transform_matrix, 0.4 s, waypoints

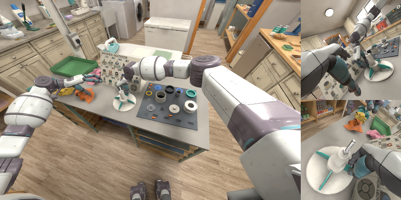R 746 136 52, -8 -16 -98, 38 91 -18, 0, tips 21 49 153, 33 69 154, 9 68 154. L 717 345 175, 22 -55 -80, -31 74 -60, 119, tips 21 14 152, 30 -130 154, 6 -130 154. Base. Head -6 52. Camera 148 -8 701, 61 -7 -79, -11 -99 0
right matrix: -0.923 0.376 -0.080 0.746 0.384 0.910 -0.157 0.136 0.014 -0.175 -0.984 0.052; gripper: 0.000; thumb: 0.021 0.049 0.153; index: 0.033 0.069 0.154; middle: 0.009 0.068 0.154
left matrix: -0.923 -0.312 0.225 0.717 -0.384 0.740 -0.552 0.345 0.006 -0.596 -0.803 0.175; gripper: 0.119; thumb: 0.021 0.014 0.152; index: 0.030 -0.130 0.154; middle: 0.006 -0.130 0.154
base: 0.000 0.000 0.000
head: -0.109 0.913

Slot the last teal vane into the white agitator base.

right matrix: -0.923 0.379 -0.069 0.746 0.385 0.915 -0.123 0.138 0.017 -0.141 -0.990 0.050; thumb: 0.024 0.070 0.144; index: 0.031 0.059 0.150; middle: 0.008 0.057 0.148
base: -0.001 0.000 0.000
